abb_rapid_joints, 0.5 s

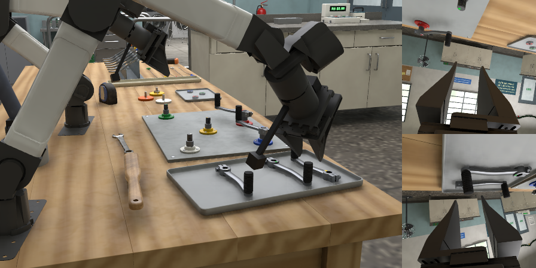R joints 5 30 85 26 64 -29, 568 -198 69, 51 48 -71, -69 73 0, 40. L joints -13 -47 145 27 89 -1, 307 353 136, 81 17 -57, -20 98 0, 40. Camera 313 -986 349, 7 96 -29, 100 -8 -1
T_ROB_R: MoveAbsJ [5.4,30.4,85.5,26.3,64.4,-29.3], vmax, fine, tool0;
T_ROB_R: g_MoveTo 40.0;
T_ROB_L: MoveAbsJ [-12.6,-47.3,145.0,26.8,89.2,-0.6], vmax, fine, tool0;
T_ROB_L: g_MoveTo 39.8;

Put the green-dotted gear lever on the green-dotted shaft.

T_ROB_R: MoveAbsJ [5.5,31.8,88.8,21.7,64.3,-29.0], vmax, fine, tool0;
T_ROB_R: g_MoveTo 40.6;
